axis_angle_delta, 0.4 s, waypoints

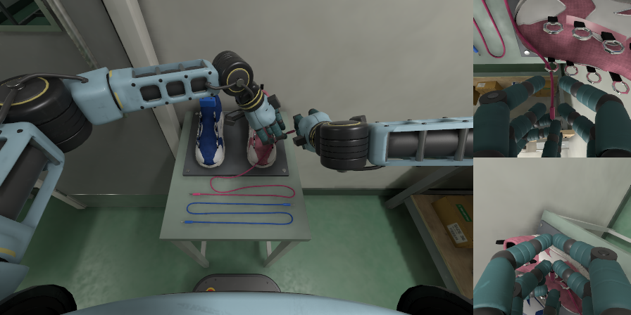R 504 -182 978, 76 -6 -64, -62 -36 -70, 0, tips 19 -6 130, 19 7 130, -19 8 131, -19 -8 132. L 504 -108 956, 5 -53 -84, 100 2 5, 15, tips 19 15 131, 19 -16 131, -19 -15 131, -19 15 131. Base. Head 0 55. Camera 142 -1 1370, 56 0 -83, 0 -100 0

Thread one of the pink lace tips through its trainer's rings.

right position: 0.0 0.0 0.1; rotation: -0.80 -0.51 -0.33 0.6; thumb: 0.0 0.1 0.0; index: 0.0 -0.4 -0.1; middle: 0.0 -0.6 -0.2; ring: 0.0 0.7 -0.3
left position: 0.1 -1.5 -0.5; rotation: 0.68 0.01 0.74 0.2; thumb: 0.0 0.0 0.0; index: 0.0 -0.1 0.0; middle: 0.0 0.0 0.0; ring: 0.0 0.0 0.0
base: 0.0 0.0 0.0
